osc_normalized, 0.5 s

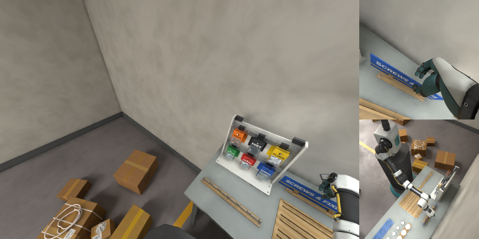R 610 -490 99, 0 0 -100, 96 -27 0, 24, tips 15 27 125, 24 66 126, 6 66 125, -10 40 67, -21 39 60. Base. Camera 71 32 751, 72 35 -60, 43 -90 0

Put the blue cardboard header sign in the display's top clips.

[0.004, -0.005, -0.146, 0.000, 0.000, 0.000, 0.74, -0.001, 0.037, 0.000, 0.000, -0.042, 0.004, 0.000, -0.025, 0.007, 0.000, 0.000, 0.000, 0.000, 0.000, 0.000, 0.000, 0.000, 0.000]
